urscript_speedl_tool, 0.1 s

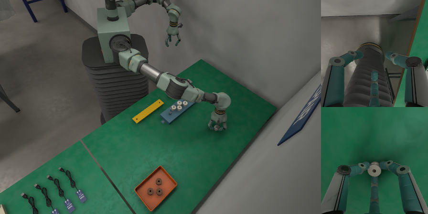R 401 970 552, 14 98 -15, -67 21 71, 26, tips 0 -21 146, 18 10 146, -19 11 146. L 125 838 1234, 0 100 0, 95 0 -31, 61, tips 0 38 146, 33 -19 146, -33 -19 147. Base. Camera 1787, 4 81 59, 100 -4 0

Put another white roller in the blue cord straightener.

speedl(in_tool([-0.003, -0.016, -0.103, 0.00, 0.00, 0.00]), a=5) # right
rq_move(234) # right
set_thumb([0.000, 0.000, 0.000]) # right
set_index([0.000, 0.000, 0.000]) # right
set_middle([0.000, 0.000, 0.000]) # right
speedl(in_tool([0.000, 0.000, 0.000, 0.00, 0.00, 0.00]), a=5) # left
rq_move(145) # left
set_thumb([0.000, 0.000, 0.000]) # left
set_index([0.000, 0.000, 0.000]) # left
set_middle([0.000, 0.000, 0.000]) # left
set_base([0.000, 0.000, 0.00])
